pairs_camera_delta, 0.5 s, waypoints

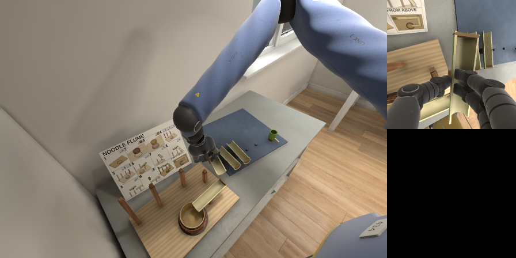R 69 135 820, 28 50 82, 88 -47 -2, 0, tips 0 -10 176, 15 11 178, -15 11 178. Base. Camera 1678, -7 -72 -69

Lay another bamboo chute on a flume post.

position x=-37 y=+42 z=-3 rotation rx=-0.5 ry=-7.8 rz=-17.8 thumb thumb_x=+0 thumb_y=+14 thumb_z=-7 index index_x=+0 index_y=-13 index_z=-6 middle middle_x=+0 middle_y=-11 middle_z=-5 | base forward=+0 left=+0 turn_left=+0.0
